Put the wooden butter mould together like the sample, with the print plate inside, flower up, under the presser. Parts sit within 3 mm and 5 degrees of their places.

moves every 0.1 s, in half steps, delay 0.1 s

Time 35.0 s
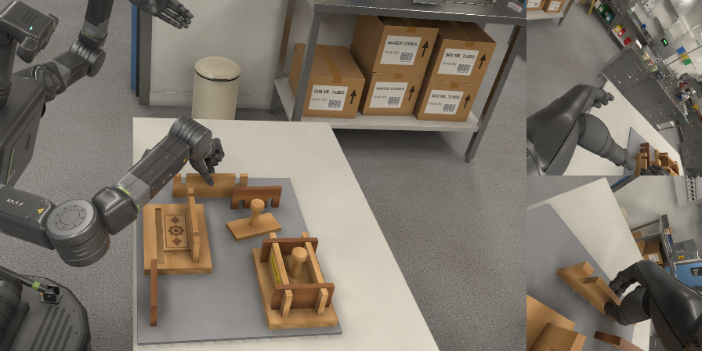C535 R502712540540591507482500598009t515534624i524558626m507559625r490541564l479539559e446687453 L463655644557519420425472440096t515512623i521394624m504394625r487393622l472396602e393714679

R498466498r500500497l500500497
R498440498e500466514
R498422498m499497499r500500497l500500498e498458516
R494414492500508500500r500500497l501501498e494454512
R488420480500520500500e484452496
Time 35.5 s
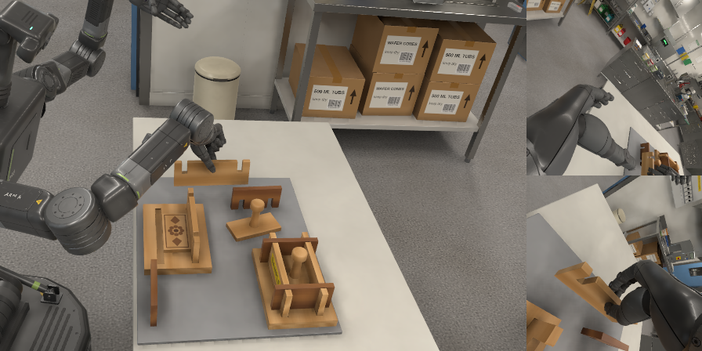C535 R501698540540591506484500599008t515534624i524557626m506558625r490540560l479539554e446680455 L463655644557519420425472440096t515512623i521394624m504394625r487393622l472396602e393714679

R482434470500530498500
R478456462500538498500r500501499l500501499
R476476462500540500500
R478488462500540500500
R478494462500540500500t500506498r499501499l500500499
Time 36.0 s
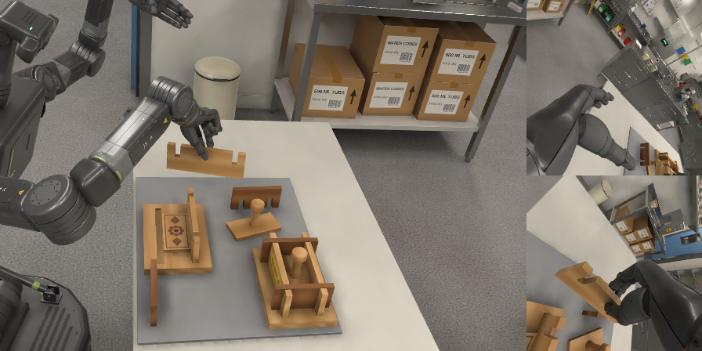C535 R497689532541591495511500599008t515534624i524557626m506558625r490541558l479541553e440672449 L463655644557519420425472440096t515512623i521394624m504394625r487393622l472396602e393714679

R476496460500542500500
R476496460500542500500e470474476
R476496462500540500500e470474478
R478498462500540500500e474476484
R478498460500542500500
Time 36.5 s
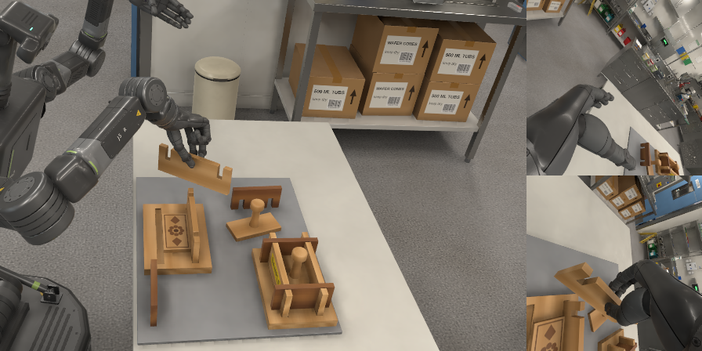C535 R492688522537591481546500589008t514534624i523557626m506558625r490542557l478541552e432666442 L463655644557519420425472440096t515512623i521394624m504394625r487393622l472396602e393714679

R478498460500542500500
R478496460500542500500
R478496462500540500500
R478498462500540500500
R478498460498540500500
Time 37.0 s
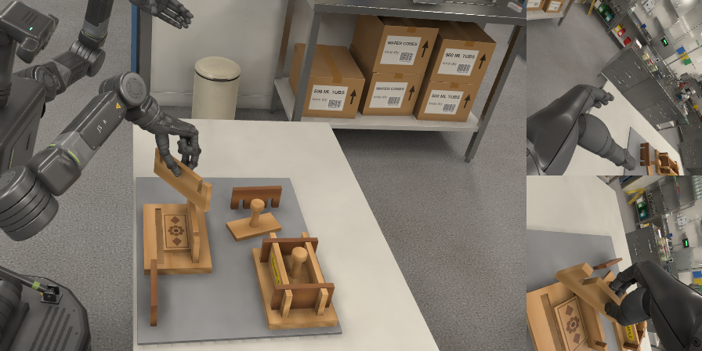C535 R486688512528591469574500567008t514534624i523557626m506558625r490542557l478541552e427662439 L463655644557519420425472440096t515512623i521394624m504394625r487393622l472396602e393714679

R480498460498540500500e484478500
R480502462500540500500e484480500
R480506462500540500500e486484498
R480518462500540500500
R480528462500538500500
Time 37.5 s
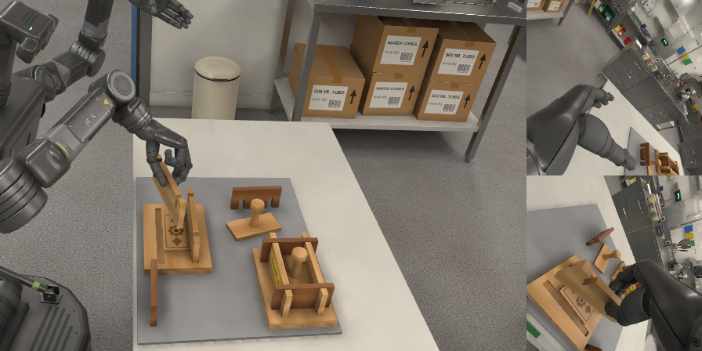C535 R481690502515591461593500537008t514534624i523557626m506558625r490542557l478541552e423658438 L463655644557519420425472440096t515512623i521394624m504394625r487393622l472396602e393714679

R484542468498530500500
R490548480498520500500
R494548490500510500500
R496542494500504500500
R496530496
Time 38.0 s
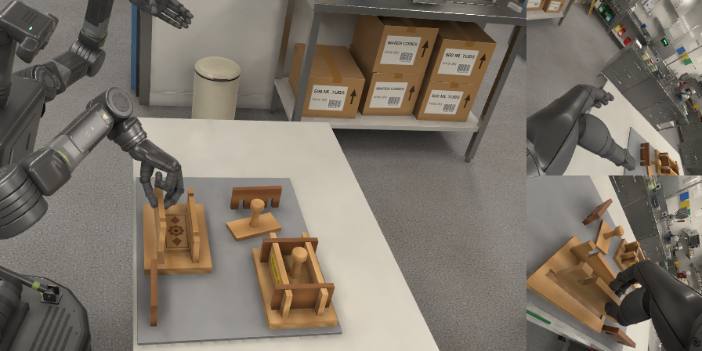C535 R478701497507591459598500518008t514534624i523557626m506558625r490542557l478541552e423660437 L463655644557519420425472440096t515512623i521394624m504394625r487393622l472396602e393714679

hold
hold
hold
R498500498502502496500
R498502498504502492500
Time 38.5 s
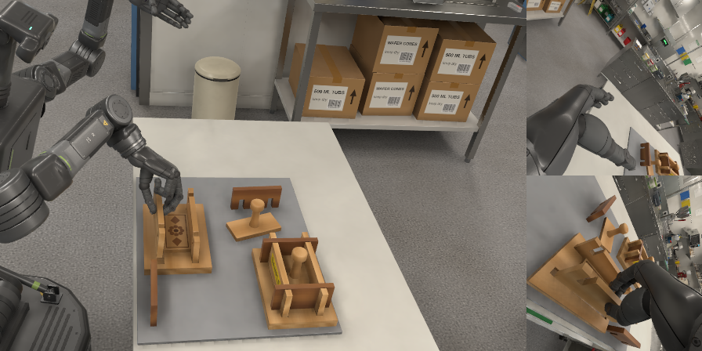C535 R478704496508591459598500518008t514534624i523557626m506558625r490542557l478541552e424661437 L463655644557519420425472440096t515512623i521394624m504394625r487393622l472396602e393714679

R496504496506502492500t502506499i499495498
R496502496504502494500e494500494
R498506498502502496500
R498508500
R500508500498500498500
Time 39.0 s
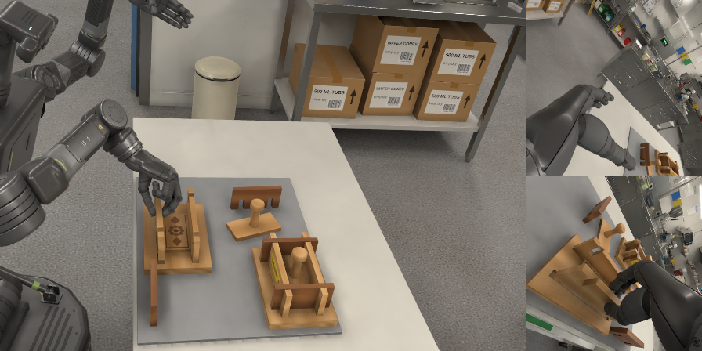C535 R478706496512591461599494516008t515533625i523556625m506558625r490542557l478541552e423662435 L463655644557519420425472440096t515512623i521394624m504394625r487393622l472396602e393714679

R502502500
R500500500
R498502502498500500500
R498504502t501507498
R498504502498500500500
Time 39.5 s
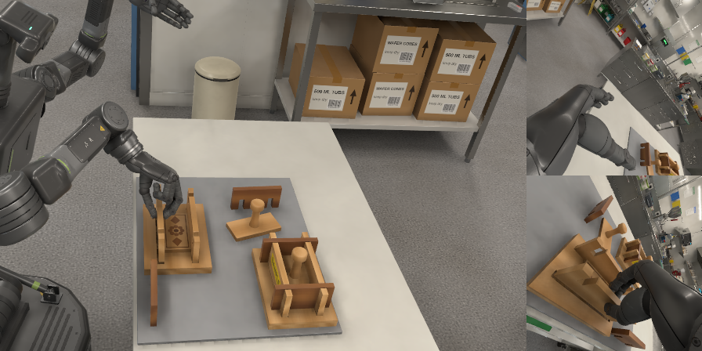C535 R478707497512591459599494516008t515534625i523556625m506558625r490542557l478541552e424662436 L463655644557519420425472440096t515512623i521394624m504394625r487393622l472396602e393714679

R498504502
R496504502
R496506500502500500500
R498506498504500500500
R498508496506500500500
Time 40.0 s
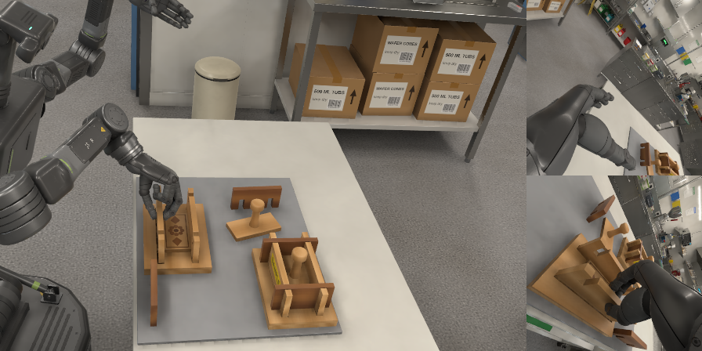C535 R478708497512591459599494516008t514534624i523556625m506558625r490542557l478541552e425662437 L463655644557519420425472440096t515512623i521394624m504394625r487393622l472396602e393714679

R498508494506500502500
hold
hold
hold
R500492496
R500480496m500499500
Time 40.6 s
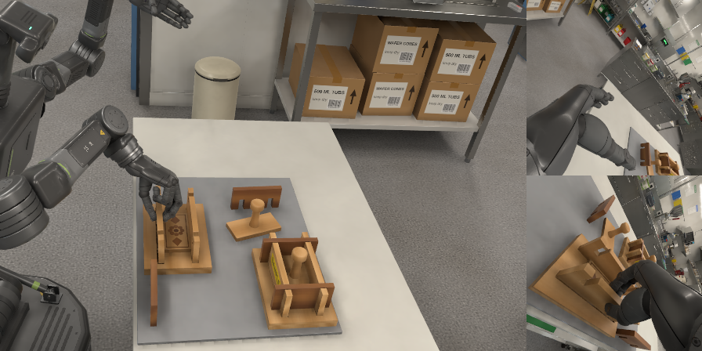C535 R478709497512592462599494515008t514534624i523556625m506557625r490542557l478541552e425664435 L463655644557519420425472440096t515512623i521394624m504394625r487393622l472396602e393714679

R498470496
R496470498
R498480498
hold
hold
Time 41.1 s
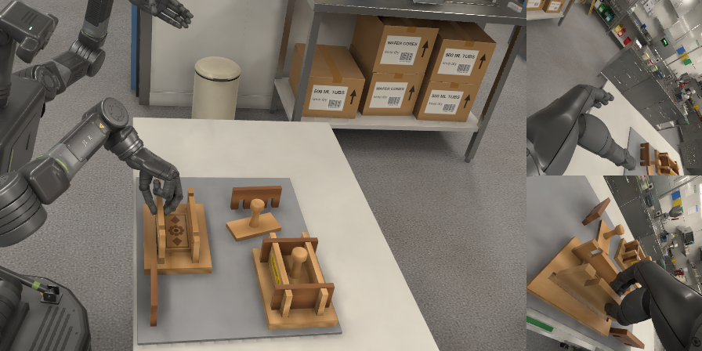C535 R478704497512592462599494515008t514534624i523556625m506558625r490542557l478541552e424662435 L463655644557519420425472440096t515512623i521394624m504394625r487393622l472396602e393714679

R498498498
hold
R496500498498500498500e498494502
R494506496494502498500e502490512
R494510498492504500500
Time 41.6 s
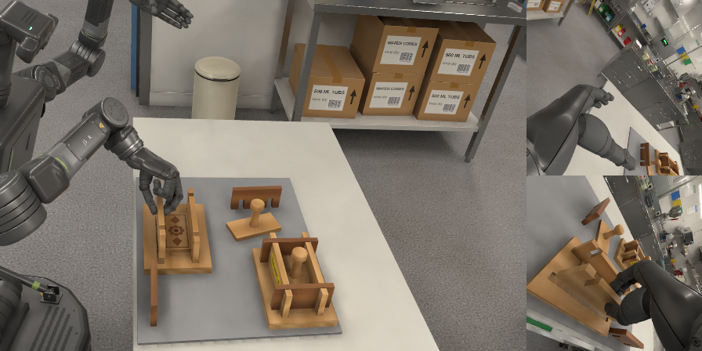C535 R478704497512591461599494515008t514534624i523556625m506558625r490542557l478541552e423662436 L463655644557519420425472440096t515512623i521394624m504394625r487393622l472396602e393714679

R496512498494504500500
R500508500
R502506500498500500500
R500502500496500500500
R498502500
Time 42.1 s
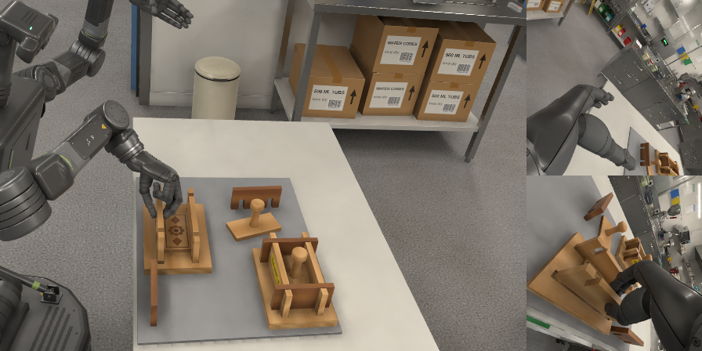C535 R478707497511590457599494514008t514534624i523556625m506558625r490542557l478541552e425661438 L463655644557519420425472440096t515512623i521394624m504394625r487393622l472396602e393714679

R498502500498500498500
R498504500
R498506502
R498506502
R498504502
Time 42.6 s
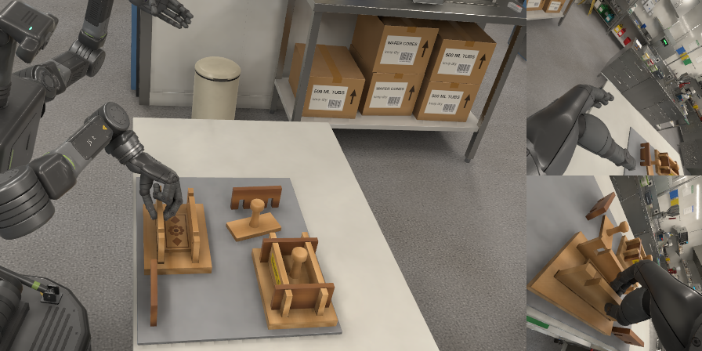C535 R478709497512589456599494514008t514534624i523556625m506558625r490542557l478541552e426661439 L463655644557519420425472440096t515512623i521394624m504394625r487393622l472396602e393714679

R498504498502500500500
R498504496504500502500
R498504494506500502500
R498502496506500500500
hold
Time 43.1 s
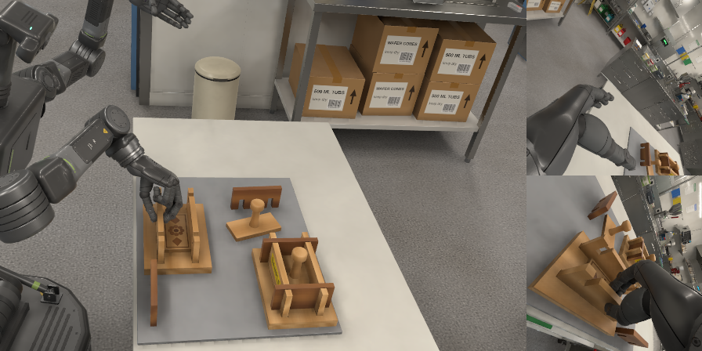C535 R478710497511590458599495514008t514534624i523556625m506558625r490542557l478541552e426662438 L463655644557519420425472440096t515512623i521394624m504394625r487393622l472396602e393714679

hold
R498500498t501506499i500497499
Rt501502500i500499500m500499500
Rt500499500i500501500m500501500
Rt500499500i500501500m500502500
Rt500498500i500502500m500502500
R498498498t500497500i500503500m500503500
Rt501494500i500507500m500506500r500500501l500500501
Ri500508500m500507500r500500502
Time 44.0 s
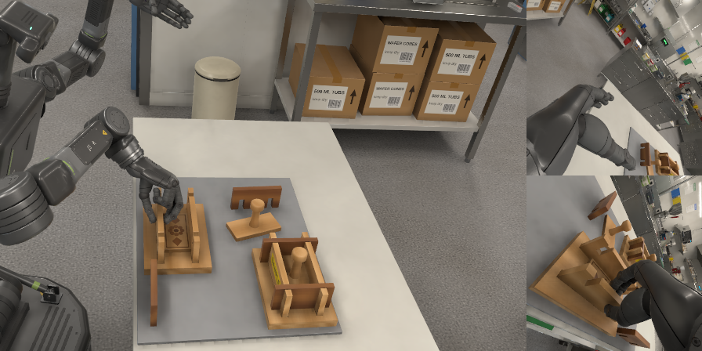C535 R478711497511590459599494514015t514530625i524560625m506561625r490542557l478541552e426663437 L463655644557519420425472440096t515512623i521394624m504394625r487393622l472396602e393714679

Rr500498506l501498505
hold
Rr500500504l500500503
Rr500500502l500500503
R498494498r500500502l500500502
R498476498
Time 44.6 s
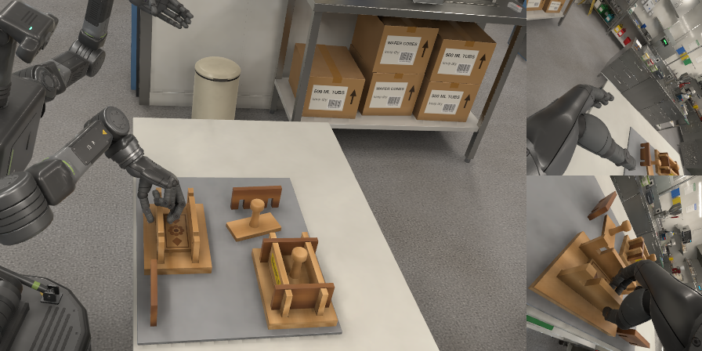C535 R478710497511590459599494514026t515526625i524567625m506568626r490541564l478540557e426663437 L463655644557519420425472440096t515512623i521394624m504394625r487393622l472396602e393714679

R498454494r500500502l501500501
R500444468500500502500
R503448436e458502460
R505468404500498504500e441520439
R507486386e435536431
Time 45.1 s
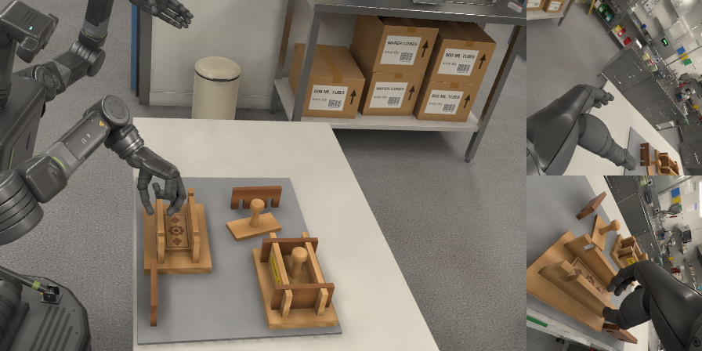C535 R479701492510591459599495514026t515526625i524567625m506568626r490540566l479539559e421662433 L463655644557519420425472440096t515512623i521394624m504394625r487393622l472396602e393714679

R509496380502498504500
R509498380
R507500382500498504500
R507500386500498504500
R505508414
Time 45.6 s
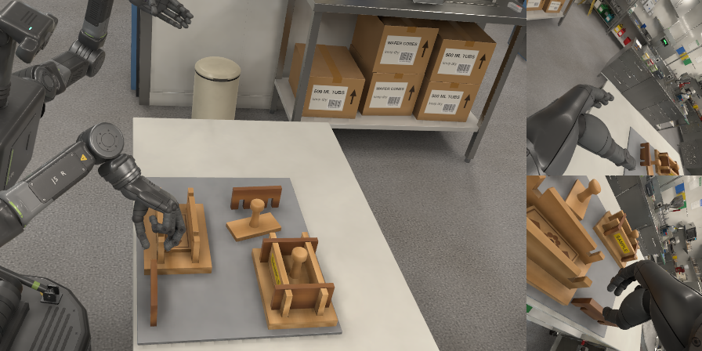C535 R481699462508591460599498515026t515526625i524567625m506568626r490540566l479539560e405673418 L463655644557519420425472440096t515512623i521394624m504394625r487393622l472396602e393714679

R502518448500500502500e474520484
R500514476
R498504492
hold
hold
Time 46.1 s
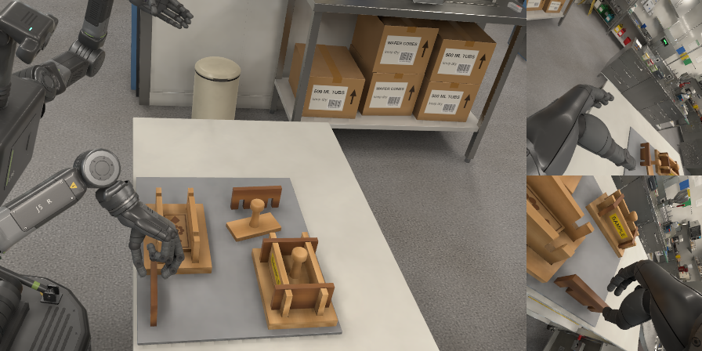C535 R482702449506592460599500516026t515526625i524567625m506568626r490540566l479539560e399678413 L463655644557519420425472440096t515512623i521394624m504394625r487393622l472396602e393714679

hold
R500518500498500500500
R500536500
R498544500
R498538500
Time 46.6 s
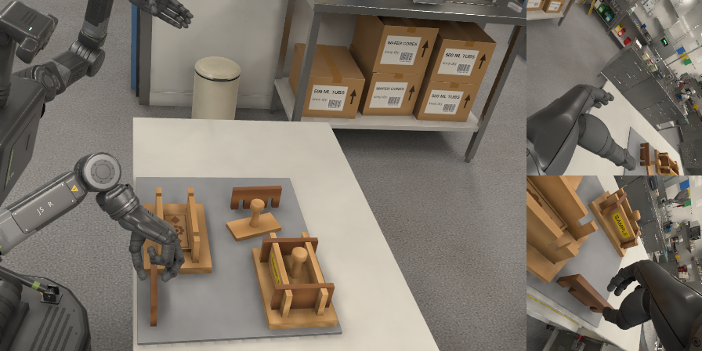C535 R482706450506591459599500516026t515526625i524567625m506568626r490540566l479539560e399680413 L463655644557519420425472440096t515512623i521394624m504394625r487393622l472396602e393714679

R498534500
R498526500
R498516498
R498504500
hold
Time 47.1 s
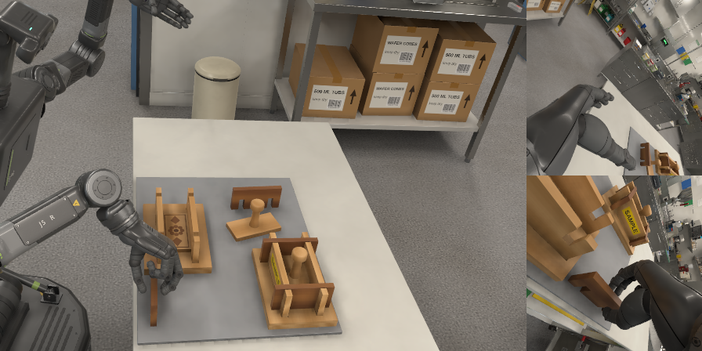C535 R482714450506591459599501516026t515526625i524567625m506568626r490540566l479539560e398683412 L463655644557519420425472440096t515512623i521394624m504394625r487393622l472396602e393714679

hold
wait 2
Rt500504500i500497500m500497500
Rt500506500i500495500m500494500
Rt500506500i500495500
Rt500506500i500494500m500494500
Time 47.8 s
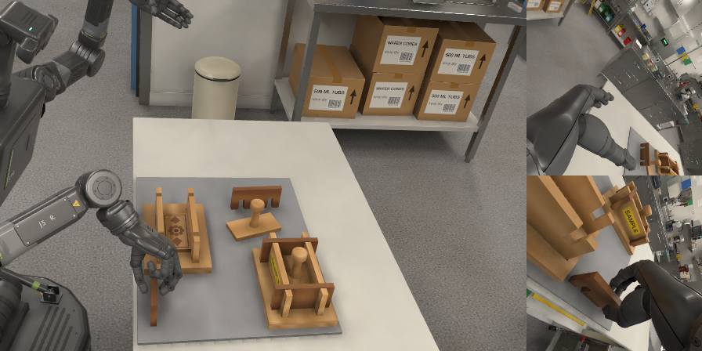C535 R482714450506591459599500516018t515530625i524563626m506564626r490540566l479539560e398683412 L463655644557519420425472440096t515512623i521394624m504394625r487393622l472396602e393714679

Rt500505500i500494500m500494500
Rt500502499i500499499m500499499
Rt501506498i499497499m500497499r500500498l500500499
Rt501508497m500497498r500500497l500500497
R498494498t501507498
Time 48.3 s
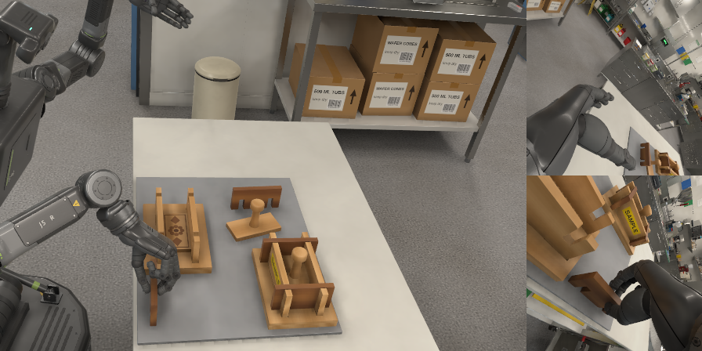C535 R482714450506591459599500516009t515535624i523559625m506559625r490540565l479539559e398683412 L463655644557519420425472440096t515512623i521394624m504394625r487393622l472396602e393714679

R498476498i500496499r500500497l501500497
R498454498r500500497
R498432502l501501498e504472508
R498422504500496498500r500500497l500500498e504468510
R500424512500484498500e502474508
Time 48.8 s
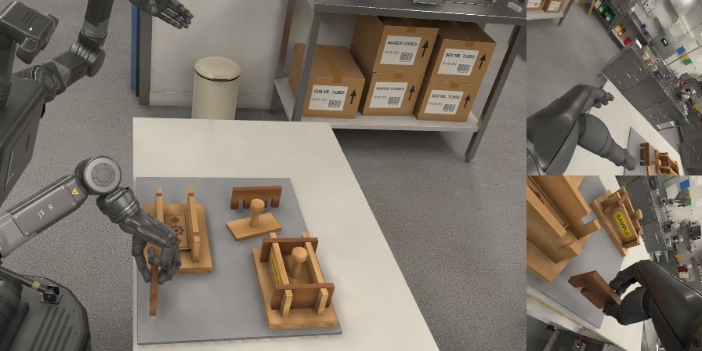C535 R482704450507591459599500516008t515535624i524559625m506559625r490540561l479540555e399680413 L463655644557519420425472440096t515512623i521394624m504394625r487393622l472396602e393714679

R500434518500472500500r500501498l500501498e502482506
R502454524500464500500e500488504
R504470524500460500500
R504484524500460500500r500501499l500501499
R504490524500462500500
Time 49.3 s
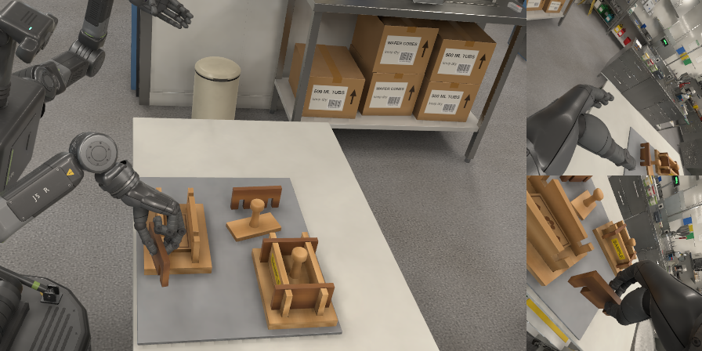C535 R484692455517591462591500542008t515535624i524559625m506559625r490541559l479541553e399676414 L463655644557519420425472440096t515512623i521394624m504394625r487393622l472396602e393714679

R504494526500460500500
R504494526500460500500
R504494524502460500500
R502494526502460500500
R504494524500460500500
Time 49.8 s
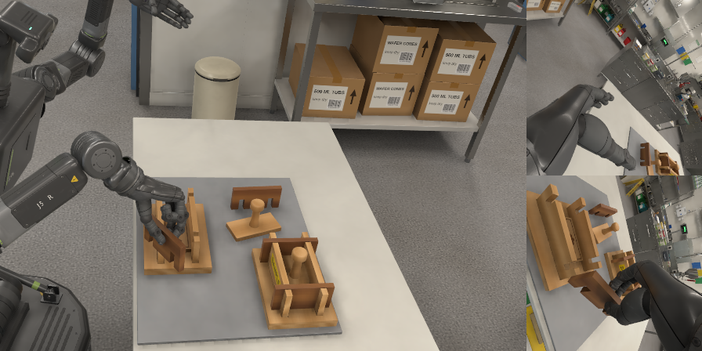C535 R486691462529591471571500571008t515535624i524559625m506559625r490542558l478541552e400677414 L463655644557519420425472440096t515512623i521394624m504394625r487393622l472396602e393714679

R504494526500460500500
R504494524500462500500
R504494524502462500500e516496508
R504494524500460500500e514494508
R504494524500460498500
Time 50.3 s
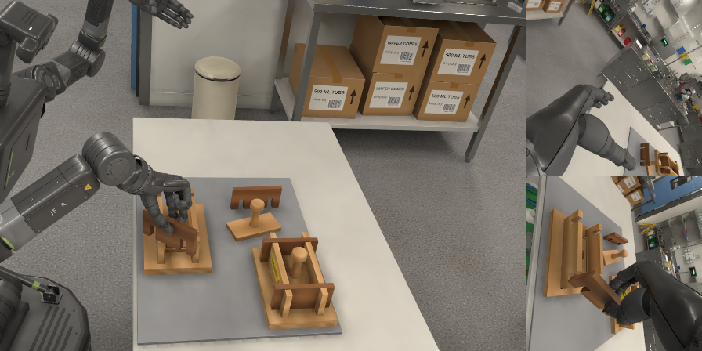C535 R488690469537591482543500590008t515535624i524559625m506559625r490542558l478541552e404678416 L463655644557519420425472440096t515512623i521394624m504394625r487393622l472396602e393714679

R504494524500460500500
R506494524502460500500
R506494524502462500500
R504494524500462500500
R504496524500462500500
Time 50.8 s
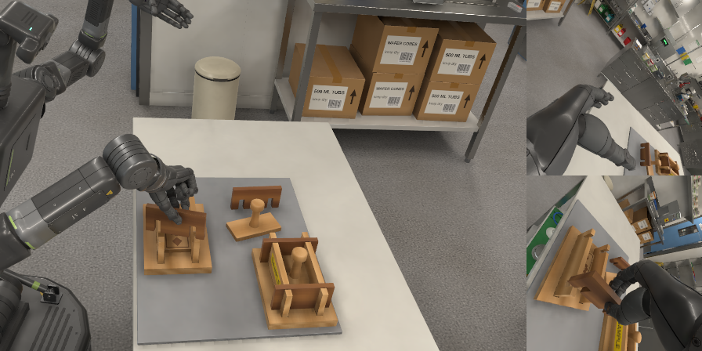C535 R490689476541591497509500600008t515535624i524559625m506559625r490542558l478541552e410677419 L463655644557519420425472440096t515512623i521394624m504394625r487393622l472396602e393714679

R506502524500462500500t499506498r500501499
R504516518500470500500
R502522510500480500500e510504506
R500518504e500502500
Re504500502
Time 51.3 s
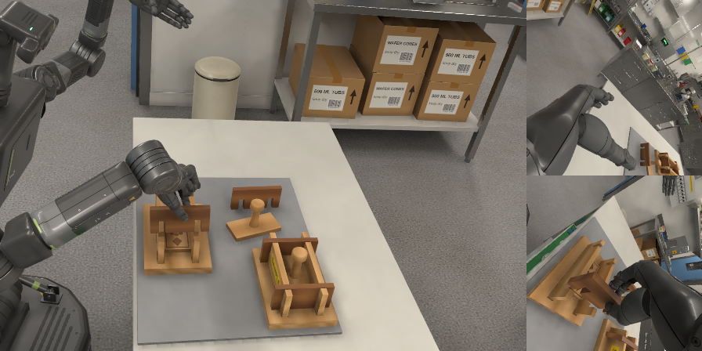C535 R491692481540591507483500599008t514535624i524558625m506559625r490543557l478541552e417678422 L463655644557519420425472440096t515512623i521394624m504394625r487393622l472396602e393714679

R496500500500500500500
R498498498
hold
R498502498502500502500
R498510496506500506500t501506499
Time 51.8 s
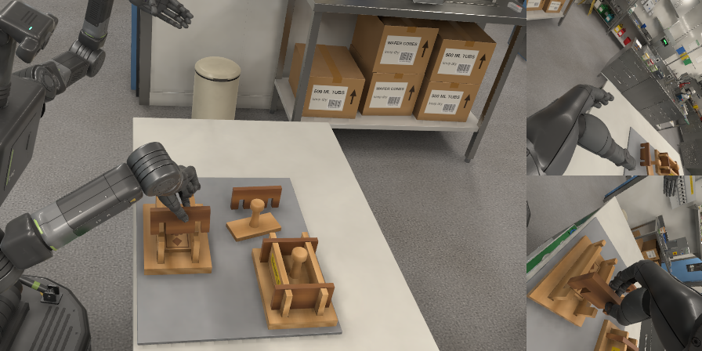C535 R491693482540591507483500599008t514535624i524558625m506559625r490543557l478541552e417679422 L463655644557519420425472440096t515512623i521394624m504394625r487393622l472396602e393714679

R500518496508500508500
R500524496
R498526498
R496526500
R496520500
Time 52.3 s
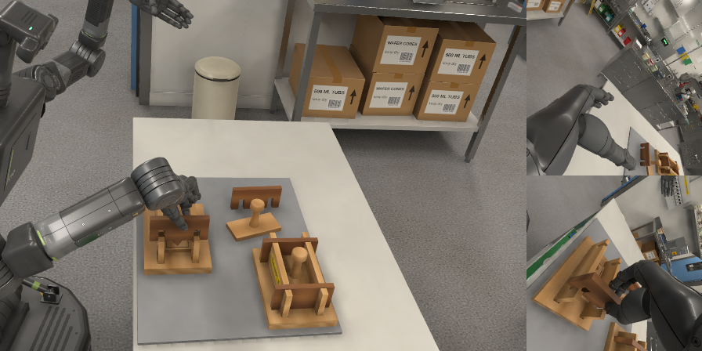C535 R491699481536593511483495598008t515535624i524558625m506559625r490543557l478541552e417682422 L463655644557519420425472440096t515512623i521394624m504394625r487393622l472396602e393714679

hold
hold
hold
R500504500496502502500
R502510500492504502500
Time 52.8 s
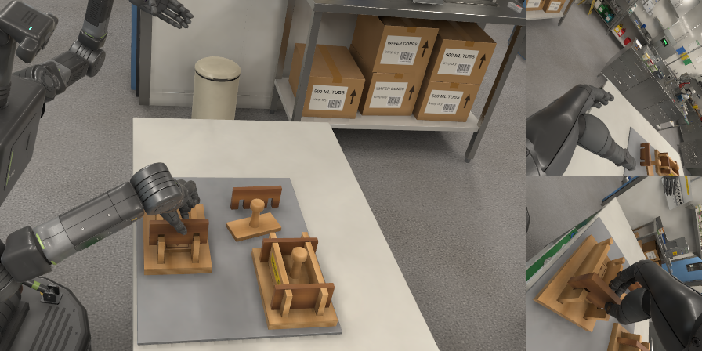C535 R491701481536593511483496598008t515535624i524558625m506559625r490543557l478541552e417683421 L463655644557519420425472440096t515512623i521394624m504394625r487393622l472396602e393714679

R500512500
R498510500
R498508498
hold
hold
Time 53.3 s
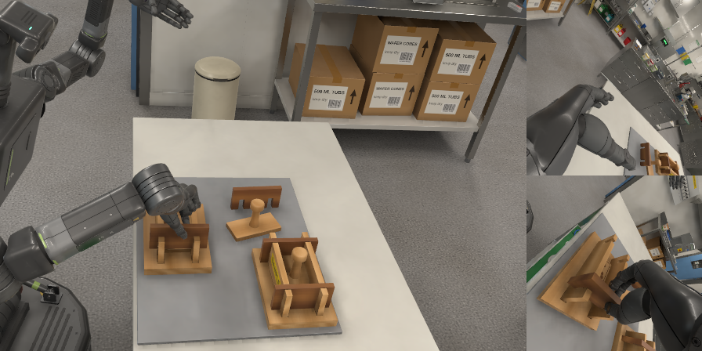C535 R492704481536593507485499599008t515535624i524558625m506559625r490543557l478541552e417683421 L463655644557519420425472440096t515512623i521394624m504394625r487393622l472396602e393714679

hold
R496508500494500500500
R496518500490500498500e498492500
R496522500
R498518498
R498516498504500502500
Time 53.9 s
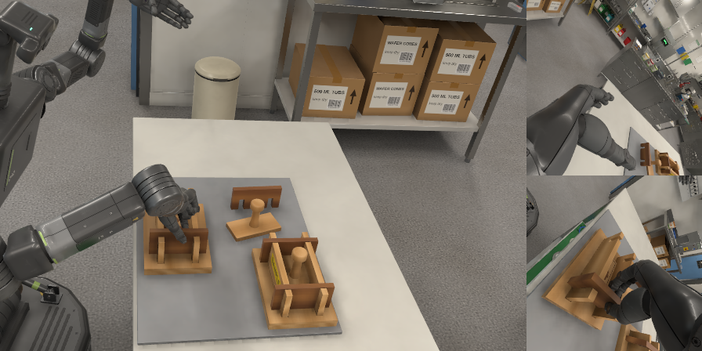C535 R491707481536593503484503599008t515535624i524558625m506559625r490543557l478541552e417683421 L463655644557519420425472440096t515512623i521394624m504394625r487393622l472396602e393714679

R498512498508500502500
R498506498
hold
hold
hold
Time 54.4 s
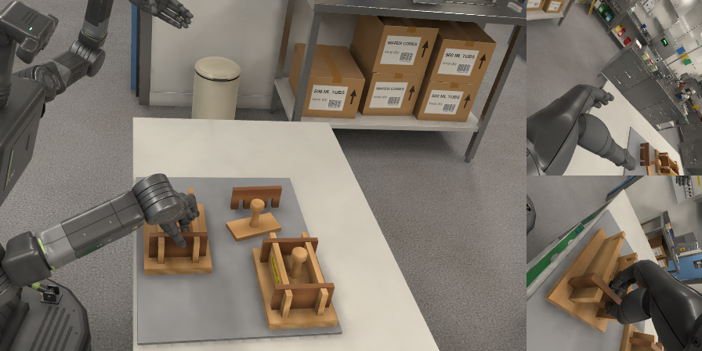C535 R491710481536593506485500599008t514535624i524558625m506559625r490543557l478541552e416685420 L463655644557519420425472440096t515512623i521394624m504394625r487393622l472396602e393714679

Rt501503499i500498499m500499500
Rt501500500i500501500m500500501
Rt500499500m500501500
Rt500499500i500502500m500502499
Rt500498500i500502500m500503499
Rt500497500i500503500m500503500
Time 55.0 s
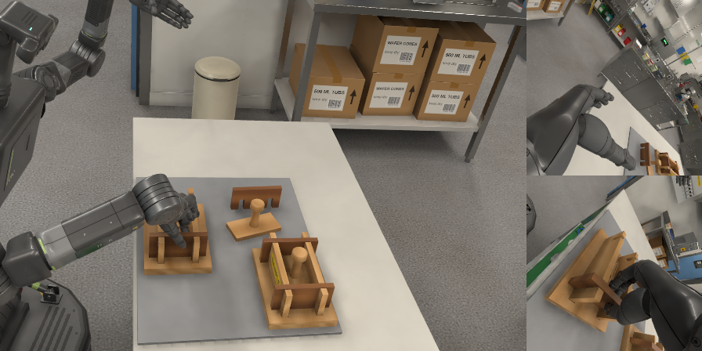C535 R491710481536593506484500599011t514533625i524559625m506560625r490543557l478541552e416685420 L463655644557519420425472440096t515512623i521394624m504394625r487393622l472396602e393714679

Rt500493500i500507500m500507501r500500502l500499502
Rm500505501r500500504l500500503
Rl500498505
Rm500501500r500498506l500500503
Rr500498504l500500502
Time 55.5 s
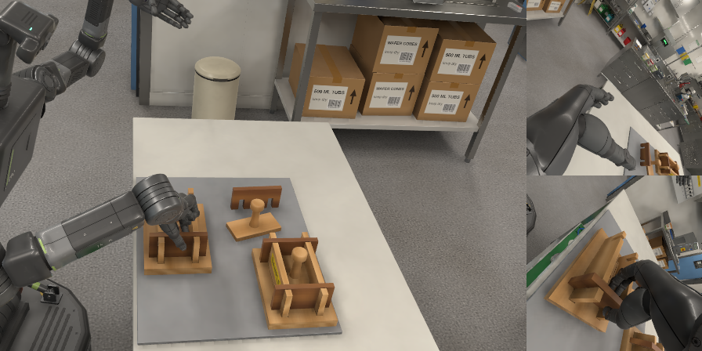C535 R491710481536593506484500599025t514527625i524567625m506567626r490542561l478541555e416685420 L463655644557519420425472440096t515512623i521394624m504394625r487393622l472396602e393714679

Rt501500500r500498503l500500502
R498486498r500500502
R498464500
R504442508r500500501l501499502
R516430524500498496500
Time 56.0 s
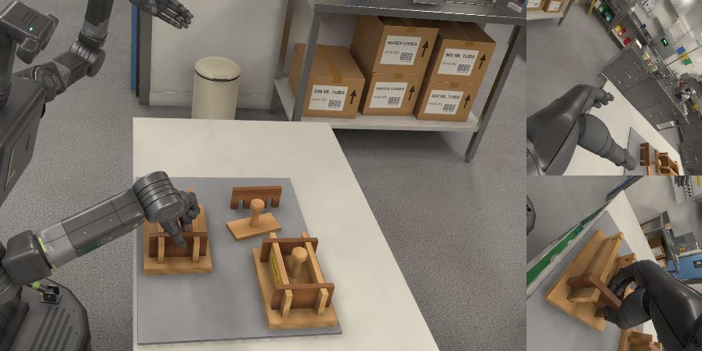C535 R491707481536593506484500599026t515526625i524567625m506567625r490540566l478540558e417684421 L463655644557519420425472440096t515512623i521394624m504394625r487393622l472396602e393714679

R534442546502498494500e540468538
R555468572502496490500e552472552
R565490587502496488500e561482559
R569500595502496486500e563490565
R569500593502496486500e561496569
